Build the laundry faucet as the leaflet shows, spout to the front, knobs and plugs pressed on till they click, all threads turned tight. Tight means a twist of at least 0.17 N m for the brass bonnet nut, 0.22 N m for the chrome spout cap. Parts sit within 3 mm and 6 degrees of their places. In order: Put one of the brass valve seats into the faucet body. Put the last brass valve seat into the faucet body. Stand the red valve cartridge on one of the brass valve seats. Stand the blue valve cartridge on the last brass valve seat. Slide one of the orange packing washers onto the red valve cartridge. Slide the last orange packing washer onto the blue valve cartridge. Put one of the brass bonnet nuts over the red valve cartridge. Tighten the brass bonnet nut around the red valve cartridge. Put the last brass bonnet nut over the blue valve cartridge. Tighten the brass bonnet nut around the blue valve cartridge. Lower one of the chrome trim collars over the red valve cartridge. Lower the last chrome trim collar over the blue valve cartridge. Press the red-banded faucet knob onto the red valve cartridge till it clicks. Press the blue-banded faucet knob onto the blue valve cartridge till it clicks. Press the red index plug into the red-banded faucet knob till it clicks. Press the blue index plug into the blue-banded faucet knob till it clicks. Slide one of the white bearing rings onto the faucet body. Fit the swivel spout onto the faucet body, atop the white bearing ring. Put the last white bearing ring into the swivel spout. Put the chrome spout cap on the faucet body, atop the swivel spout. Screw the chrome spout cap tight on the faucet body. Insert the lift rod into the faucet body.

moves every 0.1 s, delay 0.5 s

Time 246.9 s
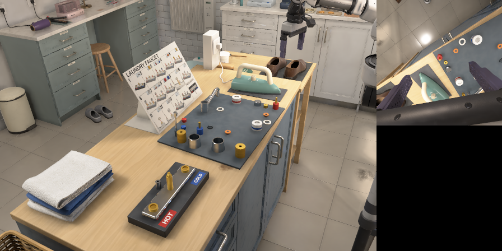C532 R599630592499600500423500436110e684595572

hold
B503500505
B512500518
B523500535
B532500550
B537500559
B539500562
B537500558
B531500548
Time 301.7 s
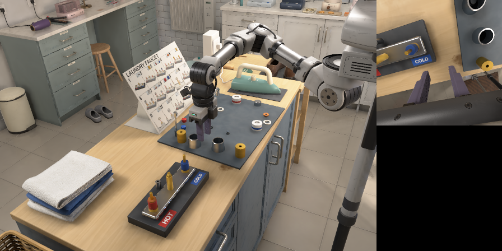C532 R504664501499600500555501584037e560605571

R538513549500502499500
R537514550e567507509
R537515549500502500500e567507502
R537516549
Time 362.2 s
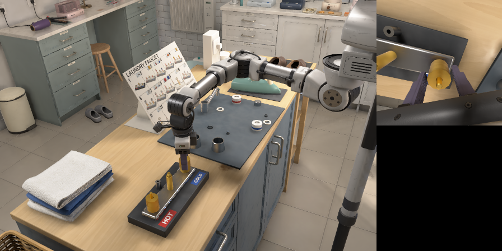C532 R484685489500600500495500600047e542626558

R500500500500447500500e499504499
R500500500500447500500
R500500500500447500500
R500499500500447500500
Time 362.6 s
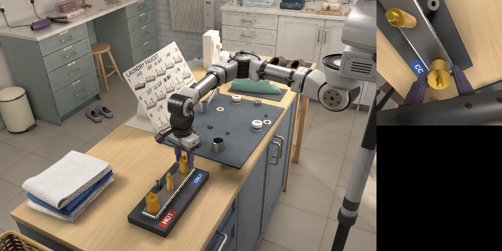C532 R484685489500600500425500566047e542626558

R500499500500447499500
R500500500500446499500
R499500500499446500500
R499500500499447500500e500504500
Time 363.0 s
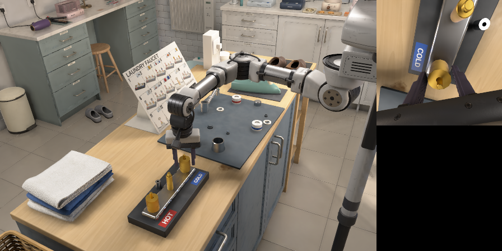C532 R484685489500600500400500491047e542628558

R500500500500447500500
R500500500500447500500
R500499500500448500500
R500500500500465500500
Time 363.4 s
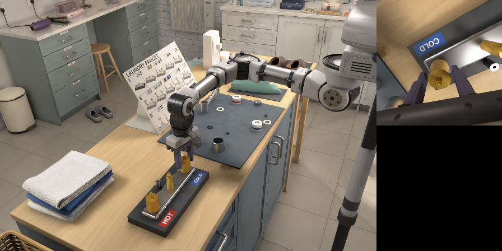C532 R484685489500600500438500422047e542628558

R500500500500486500500
hold
hold
R500500500500500500460
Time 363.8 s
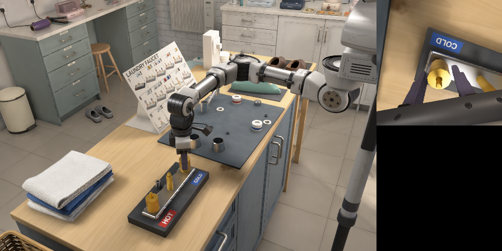C532 R484685489500600500513500401047e542629558

R500501500500500500460
R500501500500500500460
R500500500500500500460
R500500500500502500490
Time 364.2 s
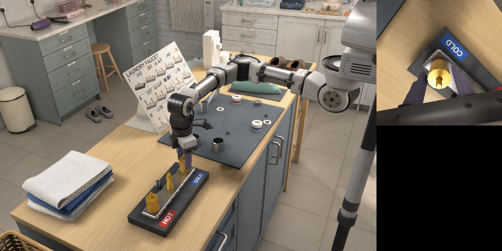C532 R484685489500600500543500410047e542629558

R500500500500518500490
R500500500500539500490
R500500500500551500500
R500500500500553500500
R500500500501553500500
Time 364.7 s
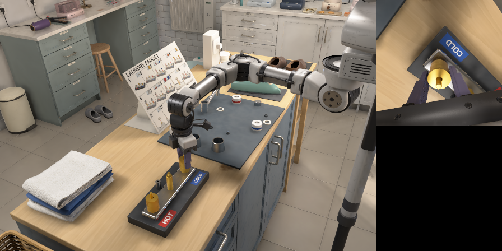C532 R484685489500600500544500410038e542629558

R500500500501554500500
R500500500501554500500
R500500500501553500500
R500500500501553500500e500499500
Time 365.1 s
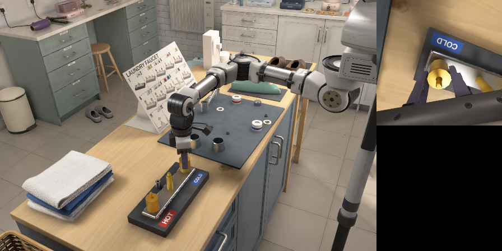C532 R484685489500600500496500400038e542628558

R500500500501554500500
R500500500500554500500
R500500500500553500500
R500500500500553500500
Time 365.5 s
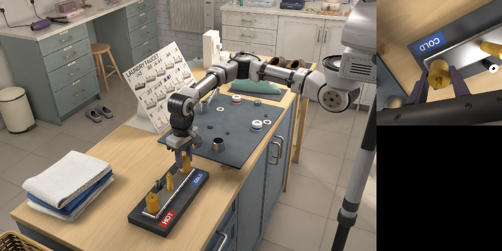C532 R484685489500600500425500434038e542627558

R500500500500554500500
R500500500500554500500
R500500500500554500500
R500500500501553500500
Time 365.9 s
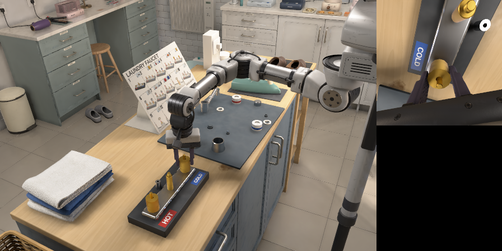C532 R484685489500600500400500508038e542626558

R500500500501553500500
R500500500501554500500
R499500500501554500500
R500500500501553500500
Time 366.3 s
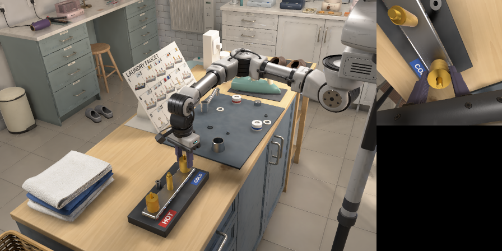C532 R484685489500600500437500578038e542624558

R500500500501553500500e500497499
R500500500501554500500
R500500501501554500500
R500500501501553500500
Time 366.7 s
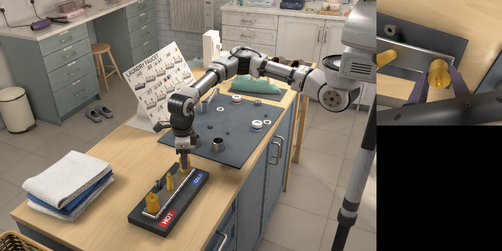C532 R484685489500600500513500599038e542621557

R500500501501552499500
R500500500500536499500
hold
hold
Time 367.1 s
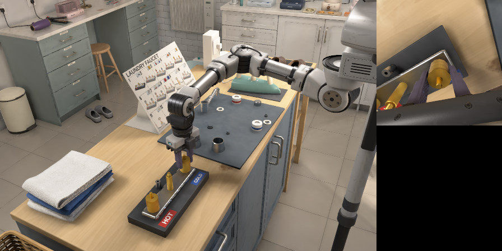C532 R484685489500600499580501560038e542620557

R500500501500500499500
R500500501500500499510
hold
hold
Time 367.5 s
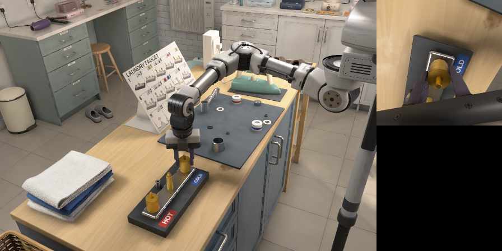C532 R484685489499600500600501494038e543617557

hold
R500500499500499500500
R500500499500482500500
R500500500500461500500
R500500500500449500500
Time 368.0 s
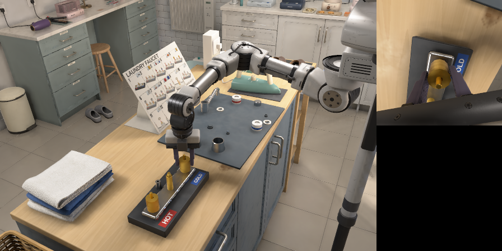C532 R484685489500600500600500492047e543617557

R500500500500447500500
R500500500500447500500
R500500500500447500500
R500500500500446500500e500509502
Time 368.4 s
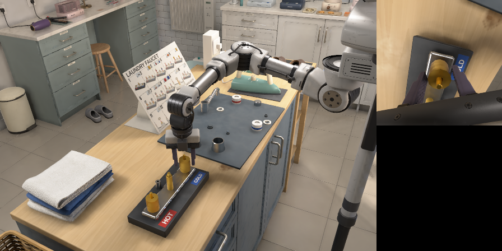C532 R484685489500600500600500503048e542617557

R500500500499446500500
R500500500499447499500
R500500500500447500500
R500500500500447500500
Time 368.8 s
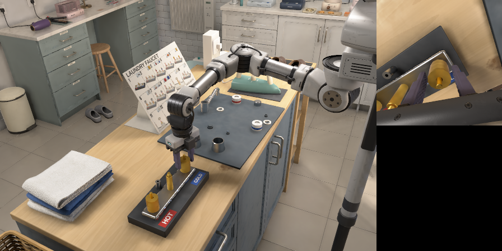C532 R484685489500600500569500572048e542619557

R500500500500447500500
R500500500500447500500
R500500500500446500500
R500500500499446500500
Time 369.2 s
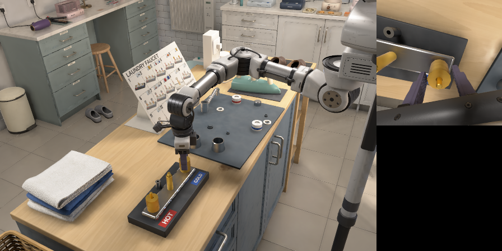C532 R484685489500600500496500600048e542623557

R500500500499447499500
R500500500500447499500
R500500500500447500500e500507501
R500500500500447500500
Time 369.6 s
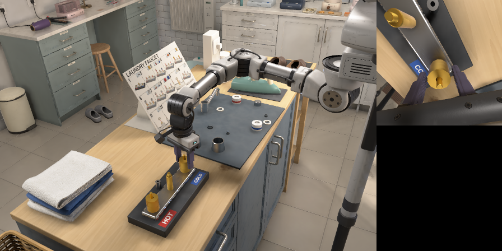C532 R484685489500600500425500566048e542624557

R500500500500446500500
R500501500499446500500
R500500500499447500500
R500500500500447500500
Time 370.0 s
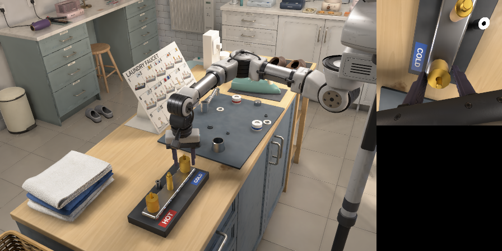C532 R484685489501600500400500492048e542625557

R500500500500447500500
R500500500500447500500
R500500500500448500500
R500500500500464500500
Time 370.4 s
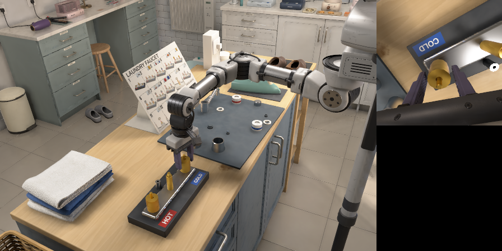C532 R484686489500600500437500422048e542627558

R500500500500486500500
hold
hold
R500500500500500500460
